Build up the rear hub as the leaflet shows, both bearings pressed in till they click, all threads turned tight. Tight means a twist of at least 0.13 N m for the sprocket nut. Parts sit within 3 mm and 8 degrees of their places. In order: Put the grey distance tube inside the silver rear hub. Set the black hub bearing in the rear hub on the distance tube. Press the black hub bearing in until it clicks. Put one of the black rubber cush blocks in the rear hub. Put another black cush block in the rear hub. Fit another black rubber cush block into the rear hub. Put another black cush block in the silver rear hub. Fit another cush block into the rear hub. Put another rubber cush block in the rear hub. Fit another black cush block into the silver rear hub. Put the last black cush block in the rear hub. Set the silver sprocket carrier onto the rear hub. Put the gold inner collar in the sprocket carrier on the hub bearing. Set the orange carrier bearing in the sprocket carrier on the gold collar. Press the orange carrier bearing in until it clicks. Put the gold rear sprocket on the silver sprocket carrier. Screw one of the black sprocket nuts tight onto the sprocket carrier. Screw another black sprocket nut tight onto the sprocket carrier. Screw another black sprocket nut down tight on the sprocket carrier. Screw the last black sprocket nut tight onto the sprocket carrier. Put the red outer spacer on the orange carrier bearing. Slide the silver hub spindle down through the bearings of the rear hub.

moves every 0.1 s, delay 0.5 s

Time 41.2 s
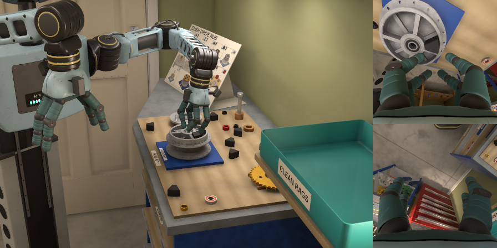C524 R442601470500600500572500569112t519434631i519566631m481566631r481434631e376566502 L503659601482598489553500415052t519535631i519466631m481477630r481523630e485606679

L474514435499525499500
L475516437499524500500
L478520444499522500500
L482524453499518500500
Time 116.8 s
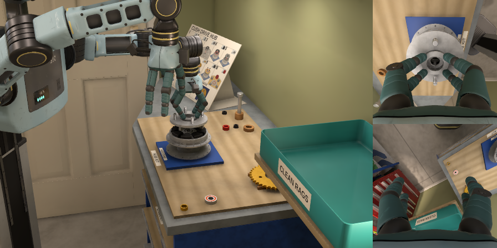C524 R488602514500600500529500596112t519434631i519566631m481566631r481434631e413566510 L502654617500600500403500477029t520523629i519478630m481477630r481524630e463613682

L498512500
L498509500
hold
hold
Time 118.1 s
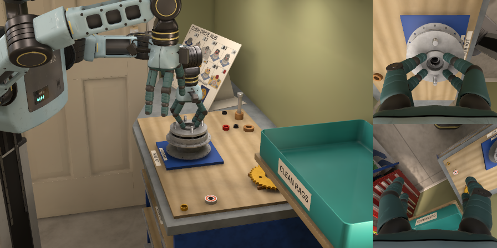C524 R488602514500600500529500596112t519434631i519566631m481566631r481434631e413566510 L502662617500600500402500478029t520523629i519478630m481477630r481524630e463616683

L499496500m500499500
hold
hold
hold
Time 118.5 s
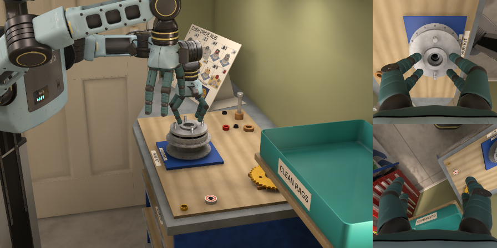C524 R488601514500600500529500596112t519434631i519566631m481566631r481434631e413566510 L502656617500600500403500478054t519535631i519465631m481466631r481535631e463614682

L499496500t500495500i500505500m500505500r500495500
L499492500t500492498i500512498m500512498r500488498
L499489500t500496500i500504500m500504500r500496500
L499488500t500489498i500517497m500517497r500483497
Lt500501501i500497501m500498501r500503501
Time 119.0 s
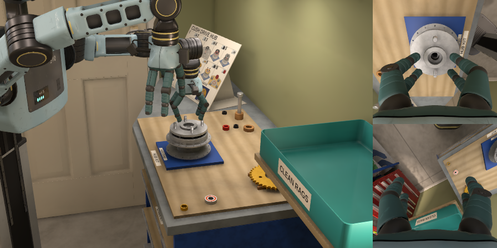C524 R488602514500600500529500596112t519434631i519566631m481566631r481434631e413566510 L502655617500600500403500478054t519535631i519465631m481465631r481535631e463614682

hold
Li500492501r500508501
hold
Lt500501500m500498500
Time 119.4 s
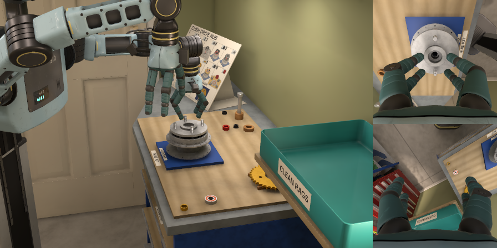C524 R488602514500600500529500596112t519434631i519566631m481566631r481434631e413566510 L502653617500600500403500478039t519528630i519473630m481473630r481527630e463613682

hold
B500500499
B501501492
B502502480
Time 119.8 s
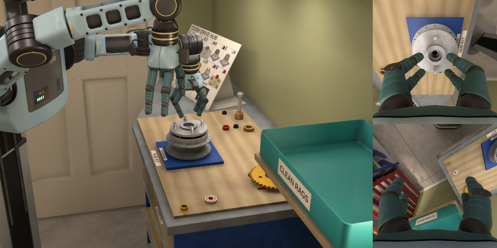C524 R488602514500600500529500596112t519434631i519566631m481566631r481434631e413566510 L502652617500600500403500478044t519530631i519470631m481470631r481530631e463613682

L499499499 B504504465
B505506451
B506507440
B507507432
B508508428
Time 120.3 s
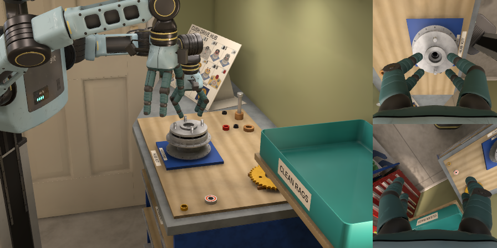C524 R486601511500600500532500595112t519434631i519566631m481566631r481434631e411566509 L503652614500600500402500480045t519530631i519469631m481470631r481531631e466613679

B509508426
B508508428
B507507432
B506506440
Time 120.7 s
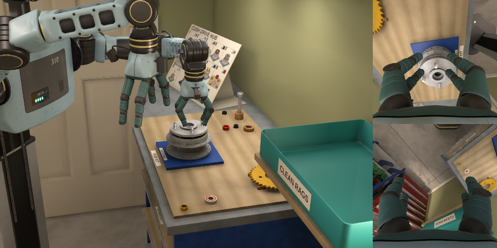C524 R472602494500600500547500588112t519434631i519566631m481566631r481434631e399566505 L506652593500600500400500497045t519530631i519469631m481470631r481531631e481613663

B506505451
B504504464
B502503478
hold
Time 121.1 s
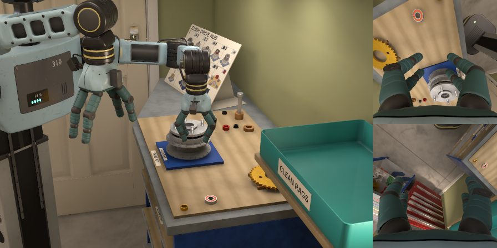C524 R449602475500600500567500575112t519434631i519566631m481566631r481434631e382566503 L505652562500600500402500521045t519530631i519469631m481470631r481531631e496613640

hold
hold
hold
hold
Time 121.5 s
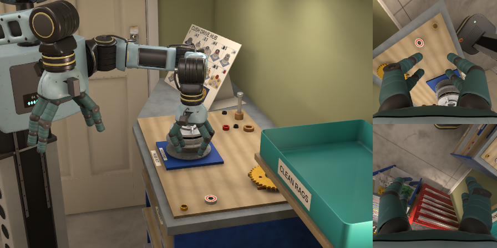C524 R439602468500600500573500568112t519434631i519566631m481566631r481434631e373566503 L503652550500600500404500530045t519530631i519469631m481470631r481531631e502613626

Lt500501500i500499500m500499500r500501500
Lt500507502i500493502m500493502r500507502
Lt500519503i500481503m500480503r500519503
Lt500529501i500471501m500470501r500529501
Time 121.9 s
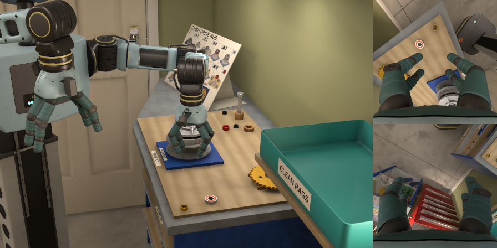C524 R439601469500600500573500568112t519434631i519566631m481566631r481434631e373566503 L503652551500600500404500530045t519530631i519469631m481470631r481531631e502613626

Lt500528498i500471498m500471498r500529498
Lm500480497
hold
Li500495499r500505499
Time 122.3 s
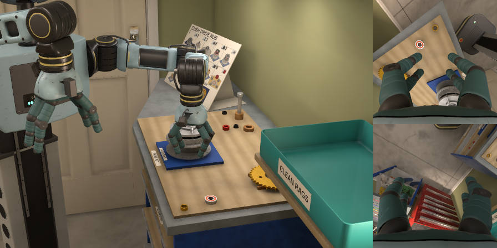C524 R439602469500600500573500568112t519434631i519566631m481566631r481434631e373566503 L503652551500600500405500530058t519538633i519463633m481464633r481537633e502613626

hold
L499500500t500492500i500509500m500508500r500491500
L499504499501501500500t500488500i500512500m500512500r500488500
L498508497502503499500t500489500i500511500r500489500
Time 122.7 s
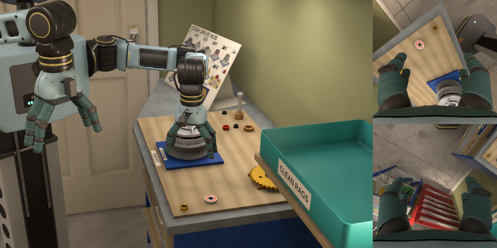C524 R439602469500600500573500568112t519434631i519566631m481566631r481434631e373566503 L503652551500600500405500530112t519565631i519435631m481435631r481565631e502613626

L498512495503504499500t500490499i500511499m500511499r500489499
L498516493504505498500t500489500i500511500m500511500r500489500
L497522490505507498500t500489495i500511497m500511496r500489497
L497528488507508497500t500488488i500512489m500512489r500488489
L497532487507509497500t500484482i500515484m500515484r500485484
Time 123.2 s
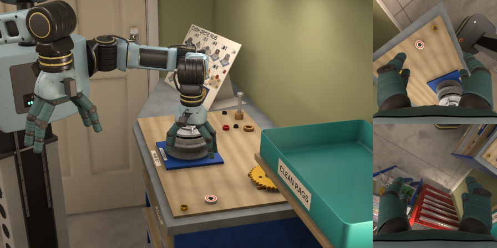C524 R439601469500600500573500568112t519434631i519566631m481566631r481434631e373566503 L503652551500600500405500530097t519556632i519443632m481443632r481557632e502613625

L497533487507509496500t500486485i500515484m500515484r500485484
L497533487507509496500t500489489i500512487m500512487r500488487
L496532488506509496500t500496496i500509491m500509491r500491491
L497530489505508497500t500498497i500503496m500503496r500497496
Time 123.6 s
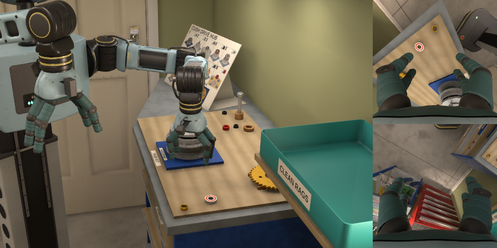C524 R439601469500600500573500568112t519434631i519566631m481566631r481434631e373566503 L503658548502600505407500536072t519543629i519455630m481455630r481545630e501615620

L497528491504506497500t500498499i500502498m500502498r500498498
L498526493503505498500t500497499i500504499m500504499r500496499
L498524495502504498500t500499499i500500499m500501499r500500499
L499522498t500496498i500507497m500507497r500493497
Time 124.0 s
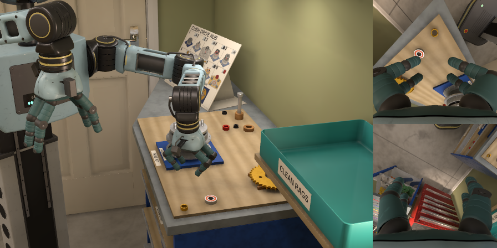C524 R439602469500600500573500568112t519434631i519566631m481566631r481434631e373566503 L502668544506599513410500545038t519527611i519472613m481472613r481528613e499618613

L499519500t500500499i500500499m500499499r500500499
L499516500t500501500m500499500
L499514501
L499512501
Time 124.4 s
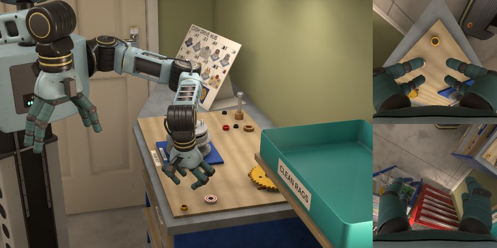C524 R439602469500600500573500568112t519434631i519566631m481566631r481434631e373566503 L502677541510598517414500551032t519524610i519476610m481476610r481524610e497621608

L499510501
L499507501
L499505501
hold
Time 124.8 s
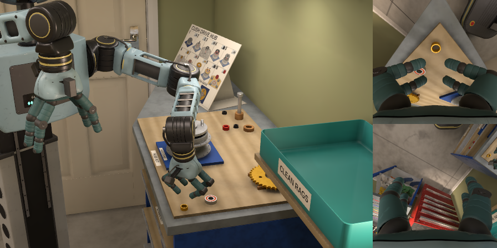C524 R439601469500600500573500568112t519434631i519566631m481566631r481434631e373566503 L502684540511598518415500552031t519524609i519477609m481476609r481523609e496623607

hold
hold
hold
L499505500
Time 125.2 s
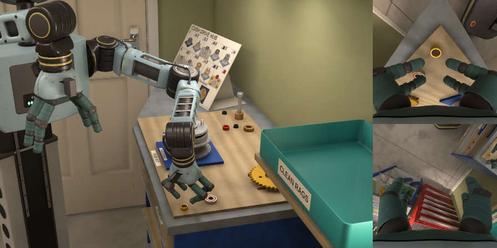C524 R439602469500600500573500568112t519434631i519566631m481566631r481434631e373566503 L502687540511598518415500552032t519524609i519476609m481476609r481524609e496624607

L498511499
L498515499
L498516500
L499511501
hold
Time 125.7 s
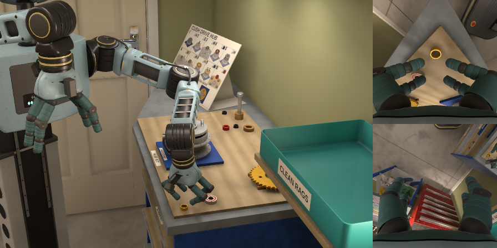C524 R439601469500600500573500568112t519434631i519566631m481566631r481434631e373566503 L502687541511598517415500552032t519524609i519476609m481476609r481524609e496624607

hold
hold
hold
L499500500
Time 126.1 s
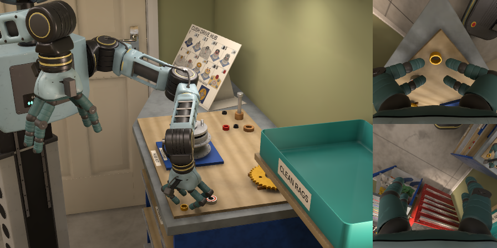C524 R439602469500600500573500568112t519434631i519566631m481566631r481434631e373566503 L501692540511598518415500552032t519524609i519476609m481476609r481524609e495626606

hold
Li500499501
Lt500500501
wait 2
Lt500488500i500512500m500512500r500488500
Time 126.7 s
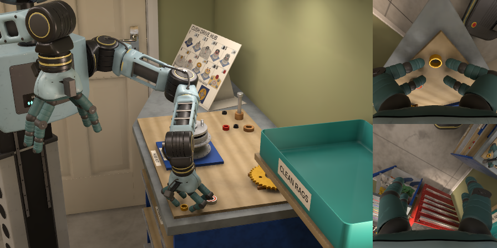C524 R439601469500600500573500568112t519434631i519566631m481566631r481434631e373566503 L501692540511598517415500552032t519524609i519476609m481476609r481524609e495626606

hold
L500501500t500493500i500507500m500507500r500493500
Lt500500498i500502498m500502498r500499498
Lt500499497i500504496m500502497r500499497
Lt500497497i500506496m500503497r500497497
L499500501t500497498i500504497m500502498r500498498
Lt500498499i500503499m500500501r500499500
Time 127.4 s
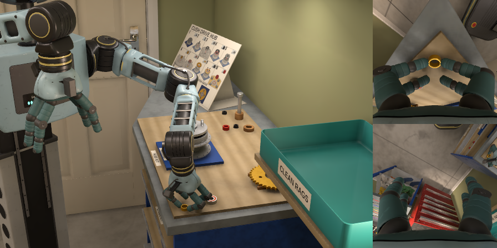C524 R439601469500600500573500568112t519434631i519566631m481566631r481434631e373566503 L501692540511598517415500552017t519516610i519483610m481486609r481514609e495626606

Lt500498500i500502500m500499501r500501501
hold
L499500501
Li500503499
